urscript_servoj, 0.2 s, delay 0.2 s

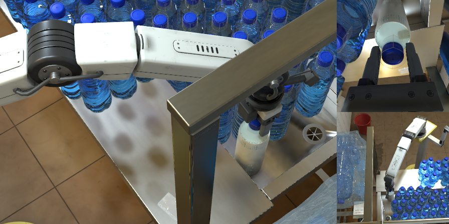R joints -17 64 48 0 68 -23, 709 180 122, 0 0 -100, 65 -76 0, 37. Camera 657 -350 1075, -11 48 -87, 99 17 -3
servoj([-0.2927, 1.1142, 0.8441, -0.0003, 1.1826, -0.4100])
rq_move(118)

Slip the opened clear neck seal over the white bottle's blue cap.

servoj([-0.2923, 1.1123, 0.8493, -0.0003, 1.1791, -0.4104])
rq_move(43)
